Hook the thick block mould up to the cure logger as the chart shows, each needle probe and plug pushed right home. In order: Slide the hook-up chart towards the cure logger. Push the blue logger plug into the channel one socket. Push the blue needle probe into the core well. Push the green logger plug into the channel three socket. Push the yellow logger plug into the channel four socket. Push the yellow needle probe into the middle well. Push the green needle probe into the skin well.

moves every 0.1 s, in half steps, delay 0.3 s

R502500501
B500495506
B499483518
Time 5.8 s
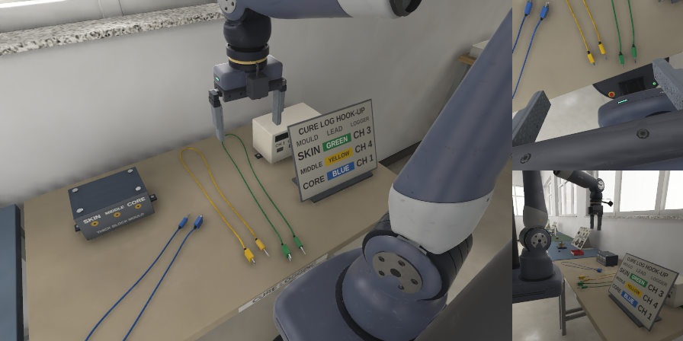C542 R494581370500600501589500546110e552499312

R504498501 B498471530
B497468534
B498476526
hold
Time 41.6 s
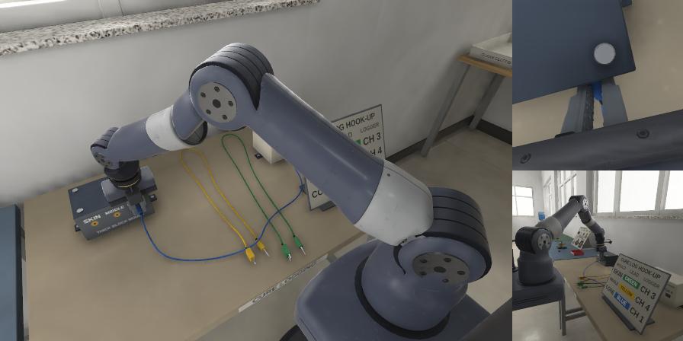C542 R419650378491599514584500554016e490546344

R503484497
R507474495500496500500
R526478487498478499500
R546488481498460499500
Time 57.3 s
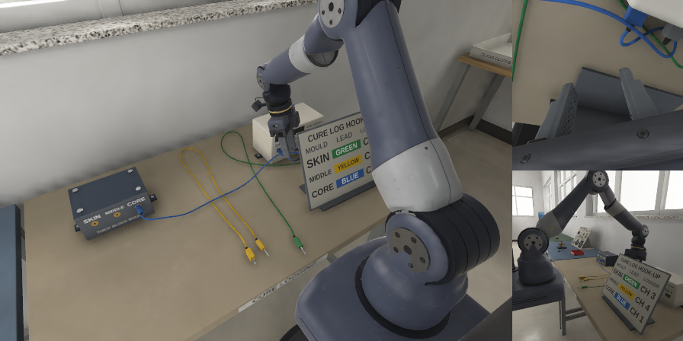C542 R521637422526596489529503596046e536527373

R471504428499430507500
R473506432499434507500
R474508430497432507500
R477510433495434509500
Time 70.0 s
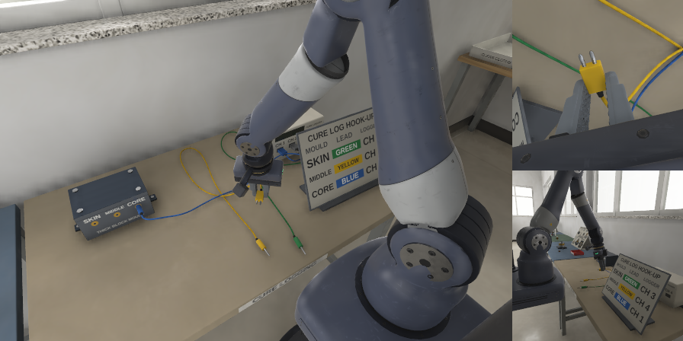C542 R499641385504597525401500517019e530512344

R532500578508568493500
R538502574506568492500
R541502570505566494500
R545500565503566497500
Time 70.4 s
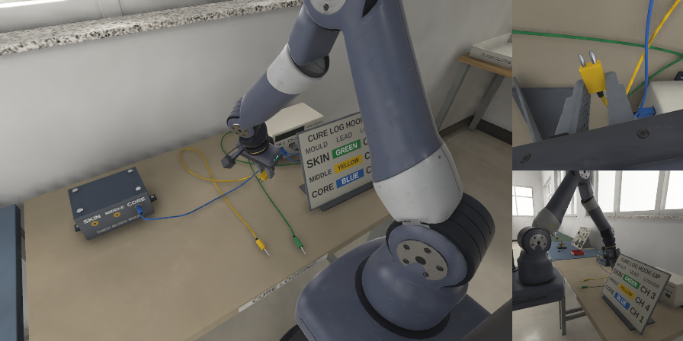C542 R505640406524593526426500567019e527517353

R555498565501568498500
R561498565500566500500
R568498563500566503500
R575496563501566506500
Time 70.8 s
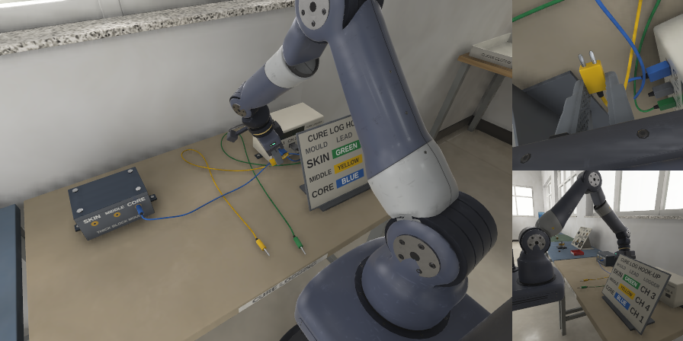C542 R515640421537592512469500595019e527525365

R582496564501566508500
R585500564504564511500
R586506562507562513500
R585512561510562516500
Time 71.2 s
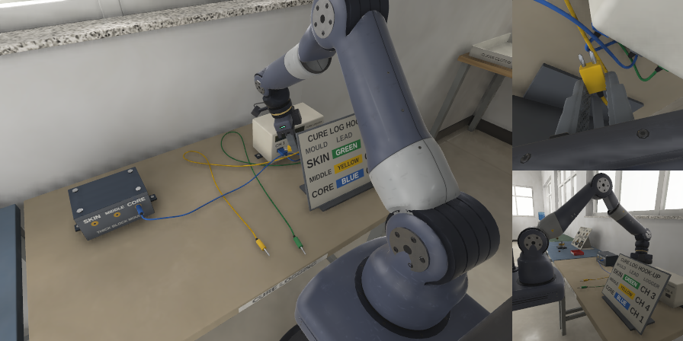C542 R530640435536593493519500598019e535532378

R571524552515560517500
R554534544517556517500
R533540529519546515500
R515538517516534513500
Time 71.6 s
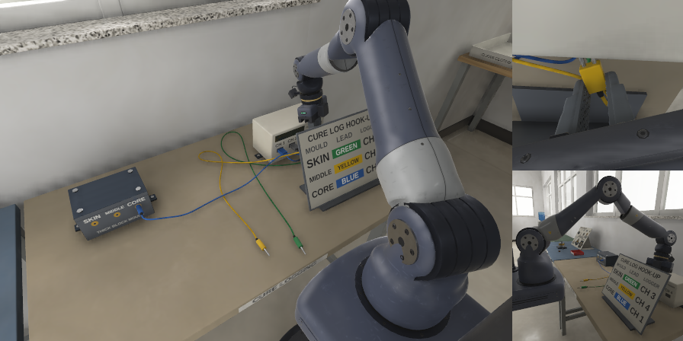C542 R546641448521596484558500582019e549539388

R503522505509520508500
R500506500
hold
hold
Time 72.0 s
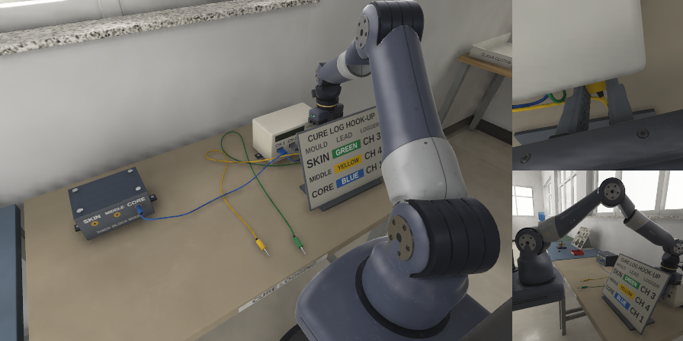C542 R554650455506599491582500557019e558542391

hold
hold
R500498497
hold
R500498497
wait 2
R497498500
R495498503501502498500
R495498506
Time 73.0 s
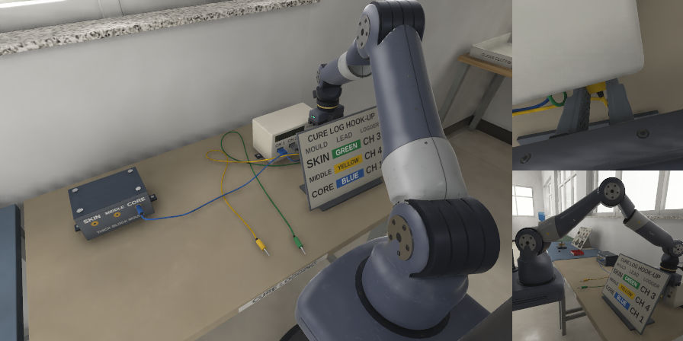C542 R554650455504600493584501554019e558542391

R495498506
R494498508
R491498511
R492500509
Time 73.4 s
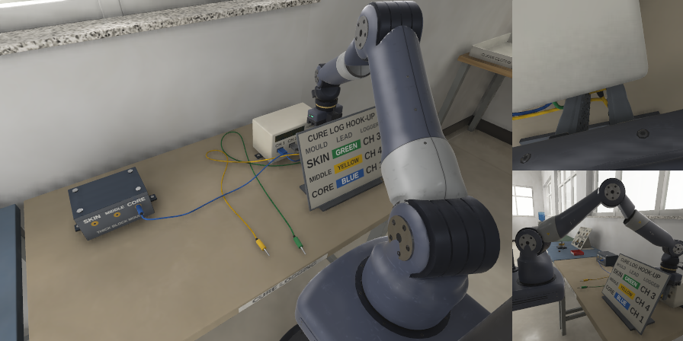C542 R553650456505600493585500553019e557543392

hold
hold
hold
R494500508
